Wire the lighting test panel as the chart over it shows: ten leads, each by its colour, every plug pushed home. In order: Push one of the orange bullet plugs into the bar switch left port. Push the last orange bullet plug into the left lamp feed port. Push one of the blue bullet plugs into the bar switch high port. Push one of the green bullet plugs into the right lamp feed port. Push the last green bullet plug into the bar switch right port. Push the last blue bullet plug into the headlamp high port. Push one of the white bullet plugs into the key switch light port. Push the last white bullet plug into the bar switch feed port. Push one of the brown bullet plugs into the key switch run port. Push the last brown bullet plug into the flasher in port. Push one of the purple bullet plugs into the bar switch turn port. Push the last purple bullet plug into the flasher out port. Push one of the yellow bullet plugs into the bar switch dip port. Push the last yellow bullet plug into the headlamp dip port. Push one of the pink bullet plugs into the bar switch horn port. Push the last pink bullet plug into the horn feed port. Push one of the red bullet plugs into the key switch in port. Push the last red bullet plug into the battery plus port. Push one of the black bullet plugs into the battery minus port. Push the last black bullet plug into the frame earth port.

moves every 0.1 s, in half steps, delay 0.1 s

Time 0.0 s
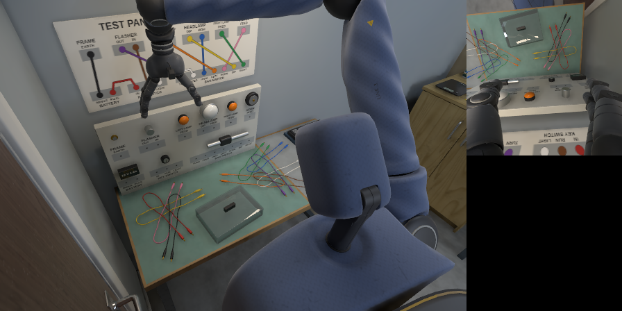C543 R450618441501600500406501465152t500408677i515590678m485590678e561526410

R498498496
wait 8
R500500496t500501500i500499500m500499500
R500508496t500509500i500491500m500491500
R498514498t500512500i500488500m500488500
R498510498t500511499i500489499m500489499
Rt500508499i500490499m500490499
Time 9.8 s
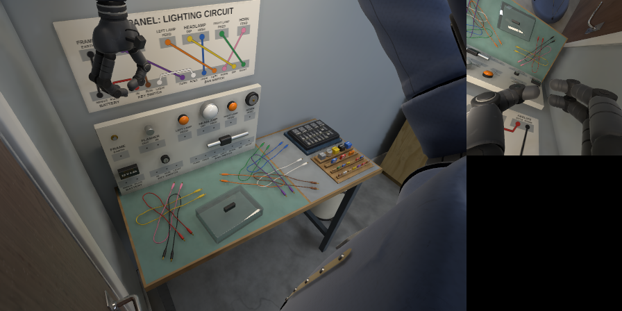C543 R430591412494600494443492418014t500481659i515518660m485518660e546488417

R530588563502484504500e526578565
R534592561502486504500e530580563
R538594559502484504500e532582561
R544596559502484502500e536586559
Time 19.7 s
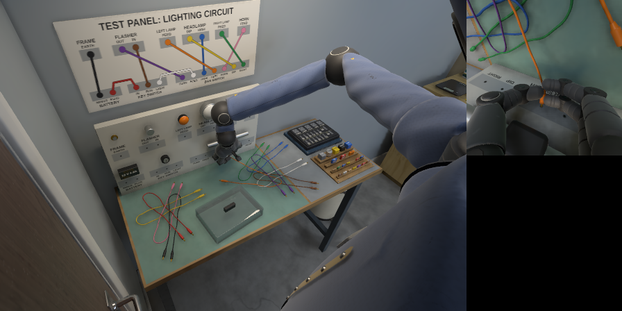C543 R498714484504586551421534449000t500488659i515506660m485510661e589588456

R496496502
R496496500
Rt500515491i500490494m500486492
Rt500517489i500488492m500484491
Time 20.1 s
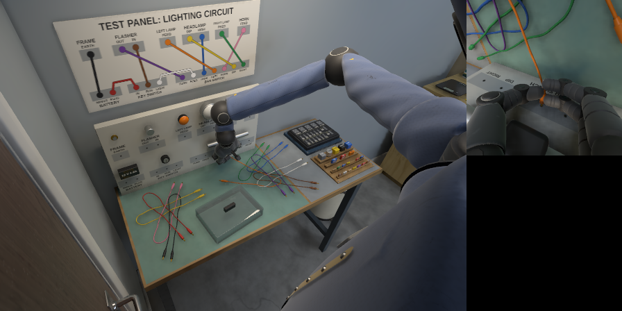C543 R498714484504586551421534449000t500488659i515506660m485510661e589588456

Rt500519487i500486491m500482489
Rt500520486i500485490m500481489
R496494500504502502500m500480488
R496492498508506504500t500521485i500485490
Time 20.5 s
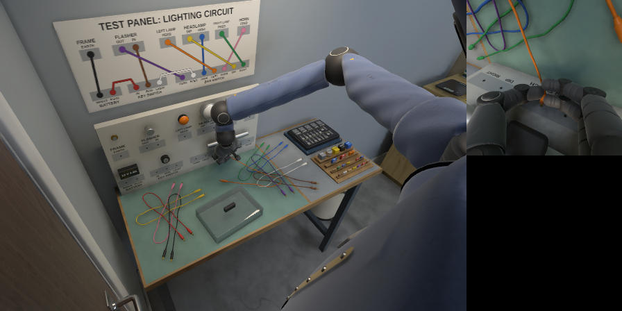C543 R498714484504586551421534449000t500488659i515505659m485510661e589588456

R494488498512508508500
R492484498514508508500t500522484i500485489m500478487
R490480498516510508500
R488480500516512508500t500523483i500484489m500476485e474500499
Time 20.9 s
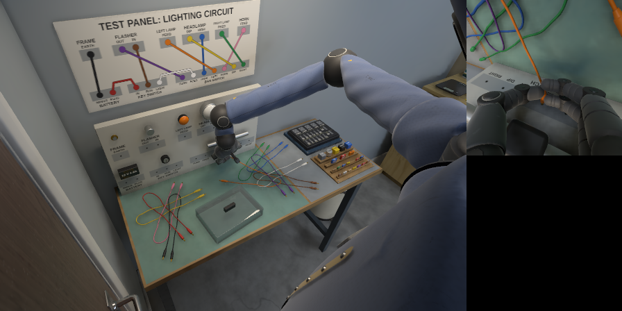C543 R497713484503582557417534455000t500489659i515504659m485511662e588590456

R484482506510512506500e470492499
R482486510506510504500t500525481i500483489m500475483e470488499
R480484517506508504500e470480499
R479488521506506502500t500526480i500483489m500473482e468480499
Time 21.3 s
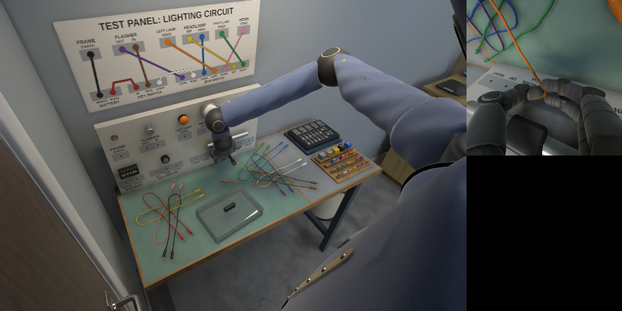C543 R496711485506578562412534466000t500488660i515503659m485511664e580587456

R480490519504504502500
Rt500527479i500482488m500473481
hold
hold
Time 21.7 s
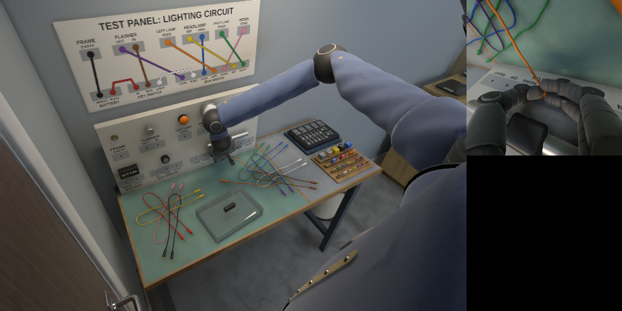C543 R495711485507577563412534468000t500487660i515502659m485511664e578586455

R492492506
R500496498t500527479i500483488m500474482
R500496496t500520485i500490492m500480486
Rt500506494i500504499m500495493
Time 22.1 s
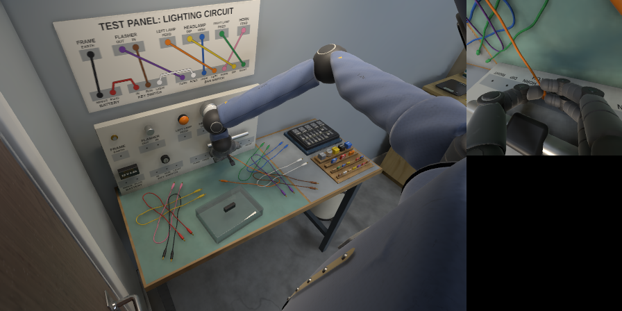C543 R495711485506577563411534468000t500487660i515502659m485511664e579586456

Rt500495498i500514501m500505496
Rt500493499i500515502m500507497
Rt500493499i500515503m500508499
R502496498t500496500i500506501m500504500
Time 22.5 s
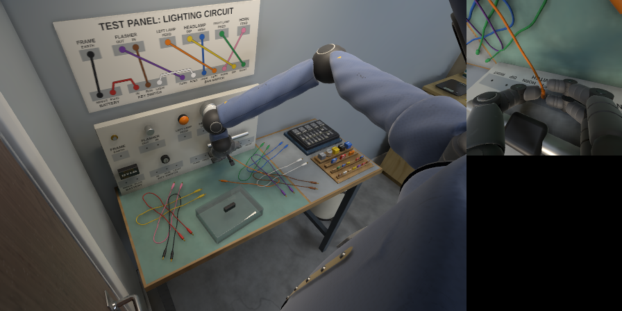C543 R495711485506577564411534468011t500482659i515515659m485516660e578586456

Rt500499500i500501500
R502496496t500501501
R500492492e494490500
R500486486t500501500i500499500e488478500
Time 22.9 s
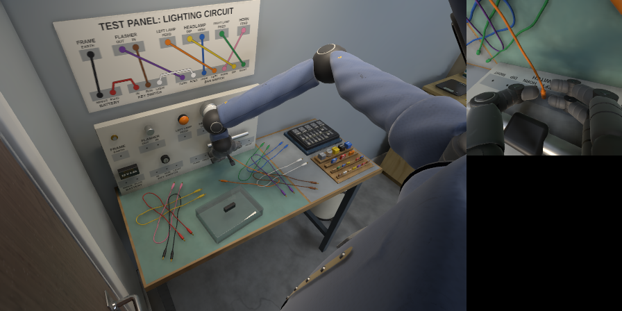C543 R496711485506577564411534468016t500480659i515519660m485518660e579586456

R501476472498500498500e478462499
R503472456494500494500e468450499
R494470438486500490500e462456495
R486472424480496489500e476478497
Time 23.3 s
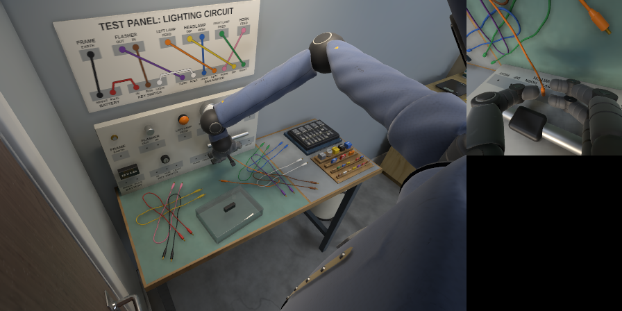C543 R496707478508579561412535467015t500481659i515518660m485518660e574577456

R482480424474478489500e516494504
R484486434466462491500
R499488452462450495500
R511486466460440497500
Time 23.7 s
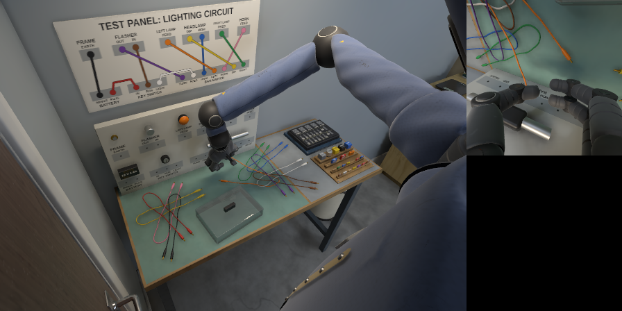C543 R493703463504590544424531443015t500481659i515518660m485518660e576573456

R517486472458436495500
R515486472458432489500e568484502
R511492472460436487500e528484501
R505504476468452487500
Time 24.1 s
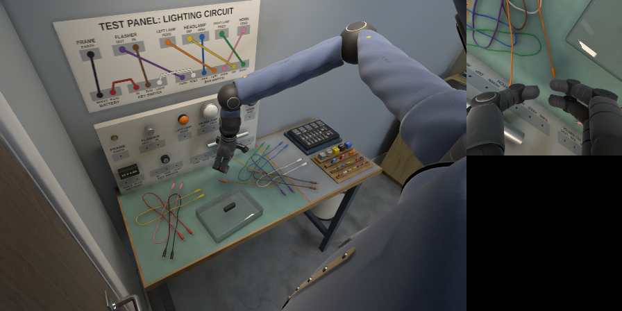C543 R496702456496599514463511408015t500481659i515518660m485518660e595570458

R506516484480468491500
R506520492490484496500
R504512496
hold
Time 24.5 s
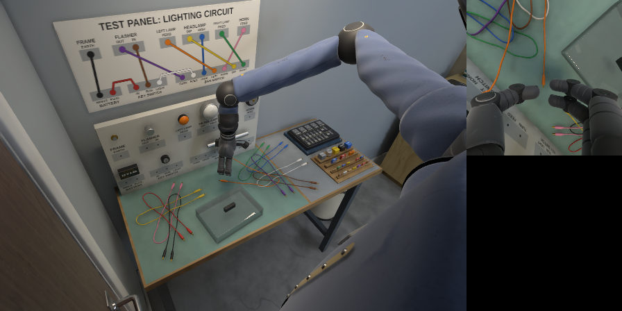C543 R497705453500600500483500401015t500481659i515518660m485518660e595570457

hold
hold
hold
R498516498500508500500
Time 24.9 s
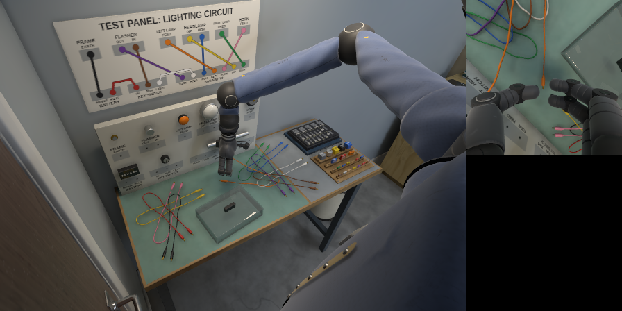C543 R498706453500600500483500401015t500481659i515518660m485518660e595571458

R498538498500514500500
R498558496500518500500
R496564494500518500500
R498550496502512500500
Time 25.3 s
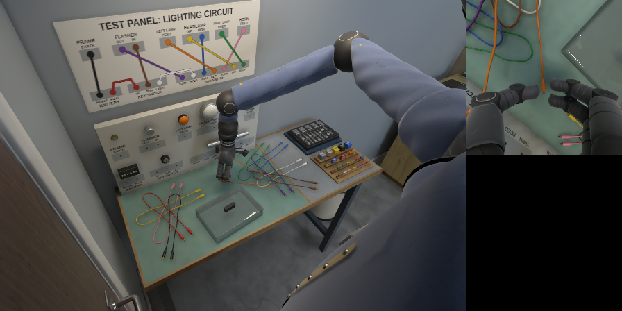C543 R497716453500600499472499404015t500481659i515518660m485518660e593577457

R500528498
R500510498e498504500
hold
hold
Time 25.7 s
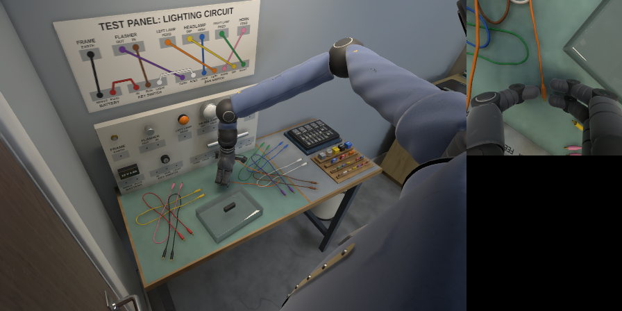C543 R497722453500600500469500405015t500481659i515518660m485518660e591581457

hold
R500506498
R500516498
R500520498
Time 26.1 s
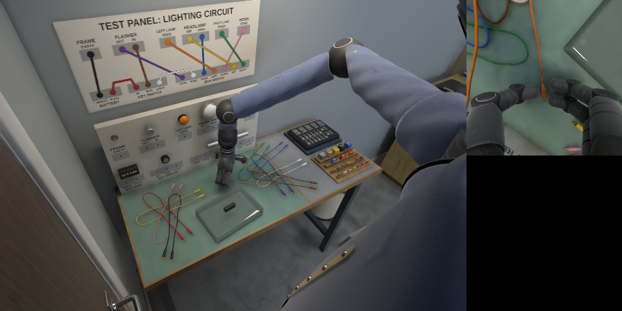C543 R497724453500600500469500405015t500481659i515518660m485518660e591582457

R500518498
R498514496
R498510496
R498504498
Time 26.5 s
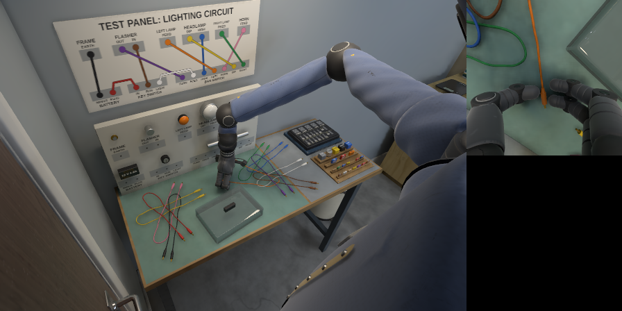C543 R497728453500600500469500405015t500481658i515518659m485518659e590585457

R500506498
Rt500504501i500496501m500496501
hold
Ri500496501m500496501
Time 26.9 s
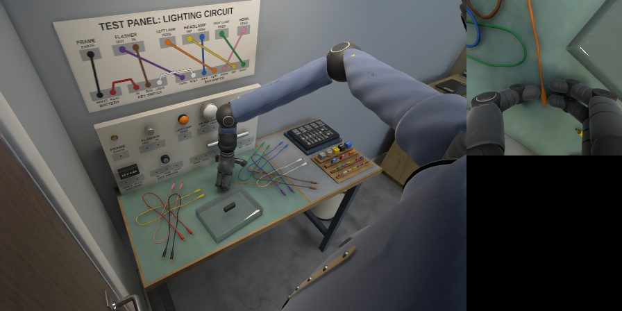C543 R497728453500600500469500405011t500483658i515516659m485517660e590585457

Rt500503500i500496500m500495500
Rt500503500i500496500
Rt500498501i500496501m500500501
Ri500496501m500502501
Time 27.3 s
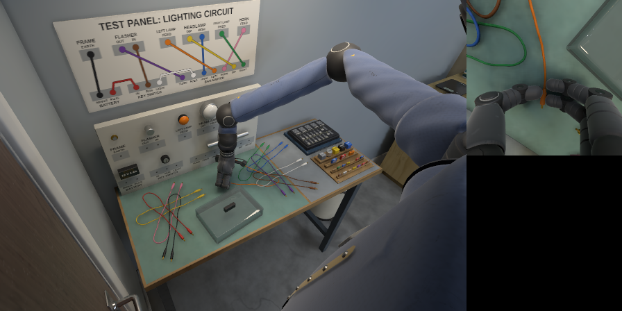C543 R497728453500600500469500405003t500486658i515511659m485512659e590585457

Ri500496501
Rt500498501i500496501
Ri500496501
Ri500496501
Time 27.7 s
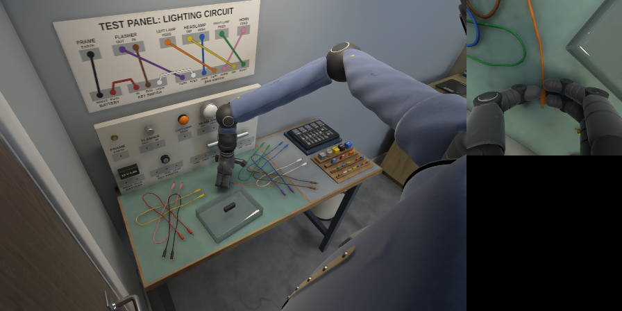C543 R497728453500600500469500405003t500484658i515507659m485513659e590585457

Ri500496501
Rt500503500i500499500m500498500
hold
hold
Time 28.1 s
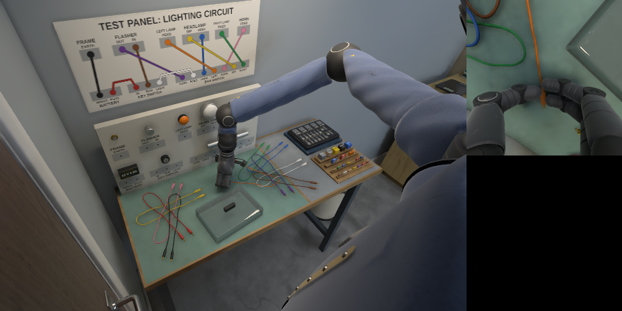C543 R497728453500600500469500405001t500485658i515505659m485513659e590585457

hold
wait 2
R502500498
R500492496
R498472494500502500500
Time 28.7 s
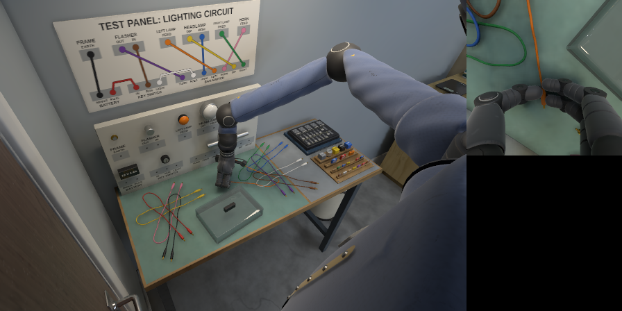C543 R497728453500600500469500405001t500486658i515505659m485513660e590585457

R494444490502508504500t500503499i500498499m500497499
R483420478504520510500e524466503
R473408465506530514500t500504498i500497499m500497499e528462503
R461402457508540518500m500496499
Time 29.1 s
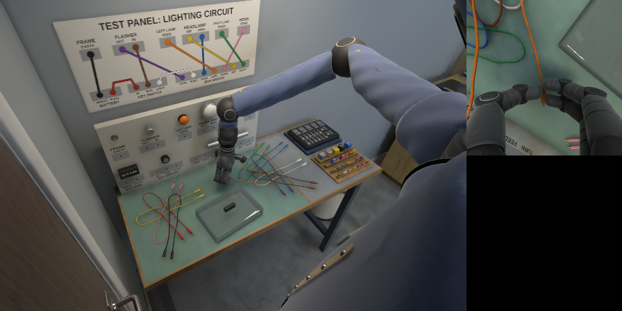C543 R495717451496600502462500408000t500486658i515506660m485512660e594580457

R451404455513548522500t500505497i500496498m500496498
R441408466515550522500m500495498
R435412480516548518500t500506497i500496498
R428420502516544516500i500495498e438466498
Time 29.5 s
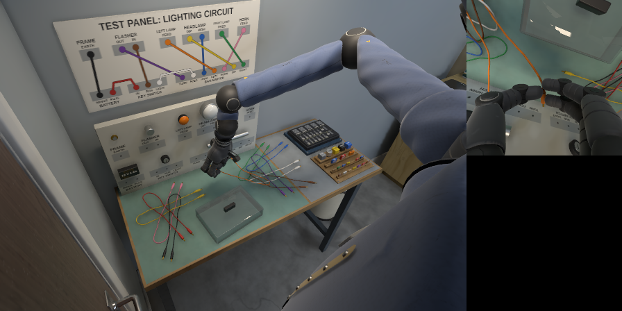C543 R484696443484597515433500426000t500486658i515505660m485512660e595573458

R423430524514538512500t500507496i500495497m500494497e428462494
R425440538514534510500t500508496e426472492
R431450542514528508500i500494497m500493497e430478490
R445472539510520506500t500509495i500494496m500492496
